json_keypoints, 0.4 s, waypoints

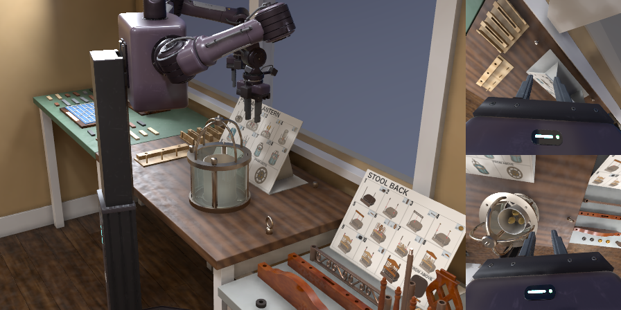R 353 -85 349, 0 0 -100, 45 -89 0, 32. L 489 455 307, 0 0 -100, 84 -55 0, 42. Base. Camera -286 -1860 990, 28 88 -38, 95 -30 0
{"right": {"points": [352.9, -84.9, 468.8, 340.9, -61.6, 348.9, 364.6, -108.1, 348.8]}, "left": {"points": [489.3, 455.0, 427.0, 514.6, 437.9, 306.9, 462.7, 472.0, 307.1]}, "base": [0.0, 0.0, 0.000]}

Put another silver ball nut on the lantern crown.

{"right": {"points": [352.5, -84.7, 469.1, 340.6, -61.4, 349.1, 364.2, -107.9, 349.1]}, "left": {"points": [486.7, 506.8, 355.3, 517.2, 506.6, 235.2, 455.0, 507.3, 235.5]}, "base": [0.0, -0.2, 0.000]}
